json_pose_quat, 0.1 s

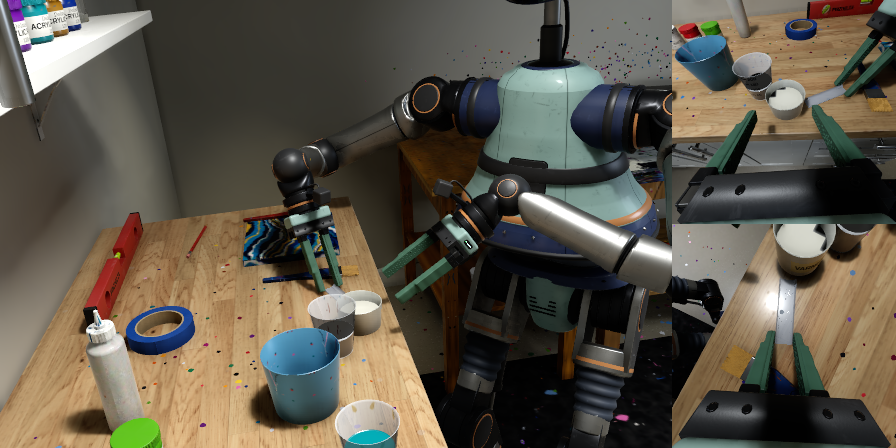R 422 -256 16, 19 44 -88, 92 -40 0, 25. L 441 -90 72, 63 -57 -54, -67 -74 -1, 80. Camera 1180 423 578, -70 -59 -40, -61 78 -9
{"right": {"position": [0.422, -0.256, 0.016], "rotation": [0.136, -0.811, -0.532, -0.203], "gripper": 0.025}, "left": {"position": [0.441, -0.090, 0.072], "rotation": [0.172, 0.817, -0.317, 0.450], "gripper": 0.080}}

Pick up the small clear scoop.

{"right": {"position": [0.422, -0.258, 0.035], "rotation": [0.137, -0.809, -0.535, -0.203], "gripper": 0.023}}
